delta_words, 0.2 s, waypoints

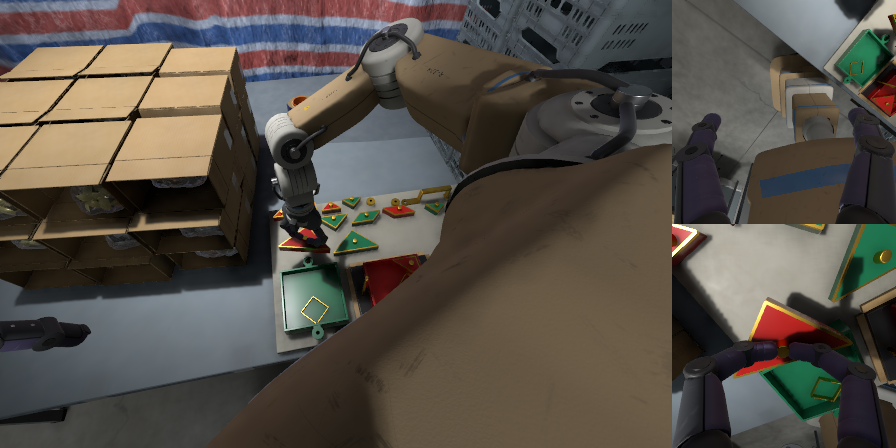R -76 599 350, -1 100 0, 92 1 -40, 8, tips 0 -13 129, 0 11 130. L -263 227 -9, 0 100 0, 67 0 74, 126, tips 0 75 146, 0 -74 147. Base. Head -48 56. Camera 708, 0 83 56, 100 0 0

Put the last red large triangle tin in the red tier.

R right 50 up 10 near 10 cw 17 close 8t500505497i500491495 L right 0 B500500500 E504499
